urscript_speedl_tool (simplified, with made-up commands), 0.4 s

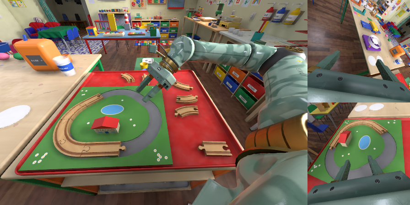R -42 249 298, -69 62 -37, -47 -1 88, 53. L -467 42 -253, -74 50 45, 33 -32 89, 110. Base. Head -40 45. Camera 1067, 0 70 71, 100 0 0

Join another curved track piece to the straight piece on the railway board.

right: speedl(in_tool([-0.124, -0.131, -0.145, -0.27, -0.02, 0.21]), a=5)
right: rq_move(133)
left: speedl(in_tool([0.000, 0.000, 0.000, 0.00, 0.00, 0.00]), a=5)
left: rq_move(0)
set_base([0.000, 0.000, 0.000])
set_head([0.00, 0.00])
